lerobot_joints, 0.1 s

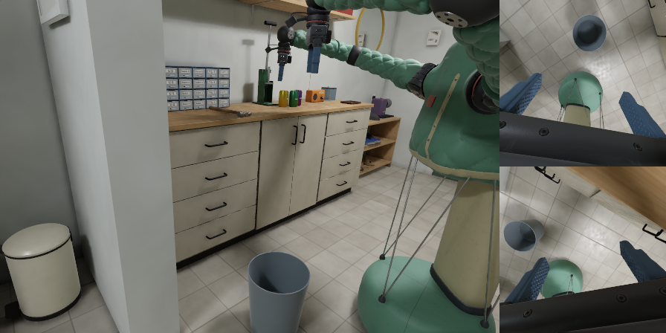R joints 124 68 -111 105 -79 96 -141, 714 -480 1075, 5 -2 -100, -6 -100 2, 100. L joints 113 43 -89 116 113 -97 74, 630 117 1129, 0 0 -100, 0 -100 0, 110. Torso joints 546. Camera 756 1096 1132, 6 -94 -33, -100 -8 4
{"right_j1.pos": 123.8, "right_j2.pos": 68.2, "right_j3.pos": -110.5, "right_j4.pos": 105.2, "right_j5.pos": -78.7, "right_j6.pos": 95.5, "right_j7.pos": -141.2, "right_grip.pos": 91, "left_j1.pos": 113.4, "left_j2.pos": 43.1, "left_j3.pos": -89.2, "left_j4.pos": 116.0, "left_j5.pos": 112.5, "left_j6.pos": -97.4, "left_j7.pos": 74.5, "left_grip.pos": 100, "t1.pos": 546.3}

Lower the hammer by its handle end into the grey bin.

{"right_j1.pos": 123.1, "right_j2.pos": 66.4, "right_j3.pos": -112.3, "right_j4.pos": 101.3, "right_j5.pos": -83.1, "right_j6.pos": 90.7, "right_j7.pos": -139.9, "right_grip.pos": 85, "left_j1.pos": 113.5, "left_j2.pos": 43.1, "left_j3.pos": -89.1, "left_j4.pos": 115.9, "left_j5.pos": 112.6, "left_j6.pos": -97.4, "left_j7.pos": 74.5, "left_grip.pos": 100, "t1.pos": 545.1}
